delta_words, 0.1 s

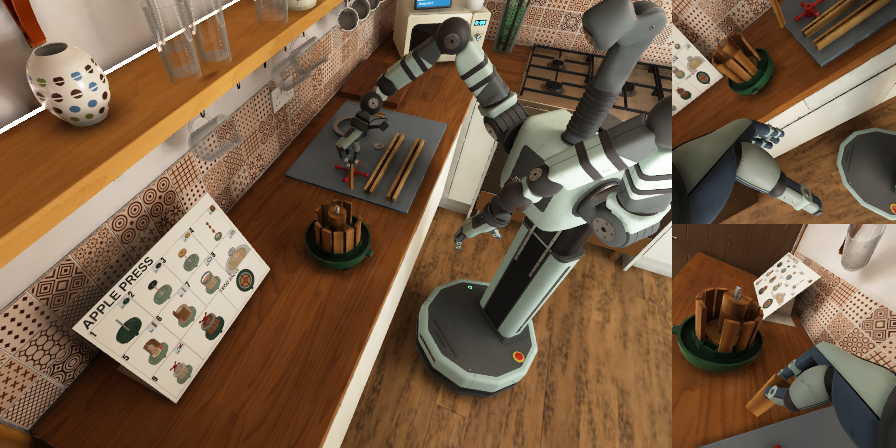R 38 776 935, 11 94 -32, -92 -3 -39, 2, tips 14 27 105, 15 45 106, 5 38 53, -9 37 47. L 375 781 636, 39 92 8, 91 -37 -17, 81, tips 13 10 103, 18 -89 104, 3 -89 105, -11 -90 102. Base. Camera 941, -1 75 66, 100 1 0

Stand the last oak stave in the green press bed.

R right 12 up 2 near 56 ccw 4 close 2t502511497i501489496m500500500r500500500 L right 0 tipaway 0 B500500500
